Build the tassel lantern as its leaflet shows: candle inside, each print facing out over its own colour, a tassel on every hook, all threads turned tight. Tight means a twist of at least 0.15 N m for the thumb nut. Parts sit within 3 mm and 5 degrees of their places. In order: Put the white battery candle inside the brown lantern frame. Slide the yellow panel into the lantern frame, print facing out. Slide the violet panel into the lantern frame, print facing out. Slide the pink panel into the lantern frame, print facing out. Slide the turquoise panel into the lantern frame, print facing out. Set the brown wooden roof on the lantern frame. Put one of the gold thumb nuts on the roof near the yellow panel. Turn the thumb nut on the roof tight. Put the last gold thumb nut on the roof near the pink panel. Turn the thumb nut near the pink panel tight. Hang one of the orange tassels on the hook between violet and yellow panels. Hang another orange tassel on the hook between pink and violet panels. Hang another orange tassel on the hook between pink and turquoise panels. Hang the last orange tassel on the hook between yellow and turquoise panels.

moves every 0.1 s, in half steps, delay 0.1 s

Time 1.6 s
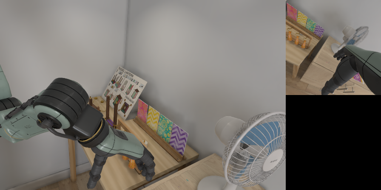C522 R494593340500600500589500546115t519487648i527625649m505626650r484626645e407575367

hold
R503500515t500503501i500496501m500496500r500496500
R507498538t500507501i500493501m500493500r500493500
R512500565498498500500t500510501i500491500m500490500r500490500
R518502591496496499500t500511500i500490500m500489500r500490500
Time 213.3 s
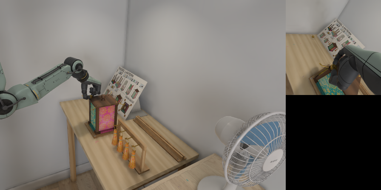C522 R435616500502600504553495585006t519538628i526574630m508553577r487550569e378581399

R498500500500536500500t506515493m500501499r500501499
R498500500500536500500
R500500500500538500500
R500500498500538500500
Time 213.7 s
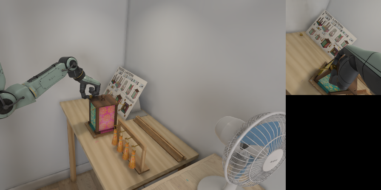C522 R435616500503600504573495568007t519538628i526574630m508554576r487551568e377581399

R500500498498536500500
R500500498498536500500
R500500500500538500500t508515493
R500500498500538500500
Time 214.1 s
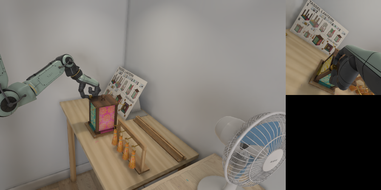C522 R435615500505600502589495546007t518538628i526574630m508554576r487552568e378581402

R500500498500536502500
R500500498498534502500
R500502498498522500500
Rt510516493
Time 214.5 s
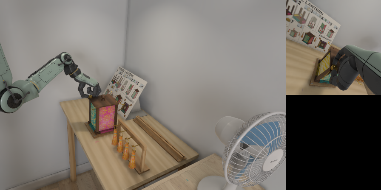C522 R435615500505600501597495523007t517538628i526574630m508554576r487552568e379580407

hold
R500500498500502502500
R500502498
hold
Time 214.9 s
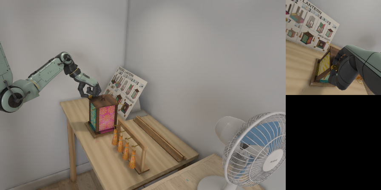C522 R435615500505600501598495521008t521537628i526574630m508554576r487552568e379580408

R500500500500500500500
hold
hold
hold
R500500500500500500500
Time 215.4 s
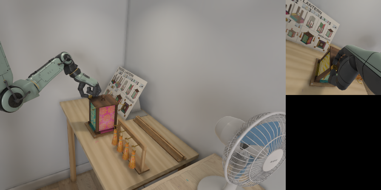C522 R435615500505600501598495521008t521537629i526574630m508554576r487552568e379580408

Rt507516492
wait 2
Rt507516493
Rt503508497i500494497
Rt499500500i500499500
Rt500499500i500501500
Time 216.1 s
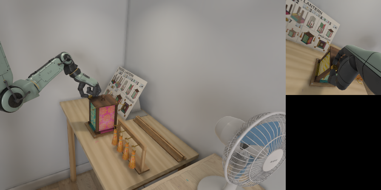C522 R434615500505600501597495522008t522537629i526574630m508554576r487552568e379580408

Rt500499500
Rt500499500i500502500
Rt500498500i500502500
Rt500494500i500506500m500500501r500499501
Rt500493500i498506500m500499506r500498506
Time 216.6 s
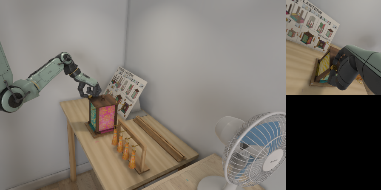C522 R434615500505600501598495521011t522535629i526576631m508554576r487552568e379580408

Rt500497500i498504500m500498509r500497508
Ri498501500m500498509r500498508
Ri499500500m500500507r500499506
Rm500500505
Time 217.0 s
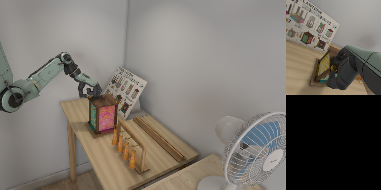C522 R435615500505600501598495521018t522530629i524582631m508552584r487548576e379580408

Rr500500502
hold
Rr500500501
R500488500
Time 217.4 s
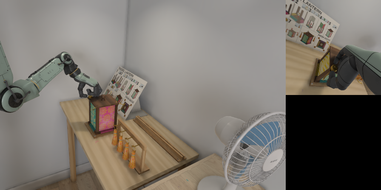C522 R435615500505600501598495521017t522530629i523582631m508552589r487548579e379580408

R500470500500500502500
R498460520500494502500i499501500
R493460550500486500500
R490466575498478500500i500501500
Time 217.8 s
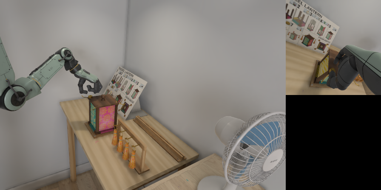C522 R434609503504600502597495524018t522530629i523582631m508552589r487548580e380580411

R487474591498472500500
R486478597500470500500
R486480597502470500500
R486480597502470500500
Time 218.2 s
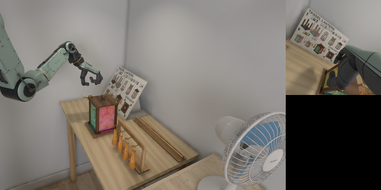C522 R431603523504600501590496544018t522530629i523583631m508552589r487548580e383576424

R488478599502468500500
R488478599502468500500
R488478599502470500500
R486480599502470500500
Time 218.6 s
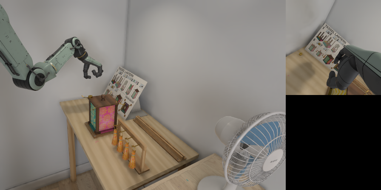C522 R428599544504600502577496564018t522530629i523583631m508552589r487548580e386570439

R486478599502468500500
R486478599504468501500
R488478597504470501500
R488480597502470500500
